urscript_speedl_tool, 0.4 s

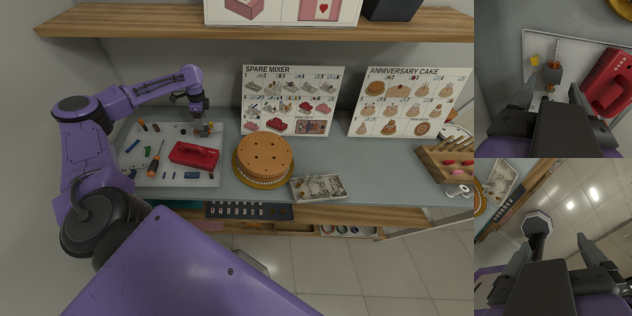R 424 249 13, 0 100 0, 86 0 -52, 94. L -158 535 572, 0 100 -1, -4 -1 -100, 68. Base. Head 31 55. Camera 624, 0 82 57, 100 0 0

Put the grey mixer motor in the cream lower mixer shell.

speedl(in_tool([0.000, 0.000, 0.000, 0.00, 0.00, 0.00]), a=5) # right
rq_move(0) # right
speedl(in_tool([-0.003, -0.002, 0.029, 0.01, 0.00, 0.00]), a=5) # left
rq_move(72) # left
set_base([0.000, 0.000, 0.000])
set_head([0.00, 0.00])
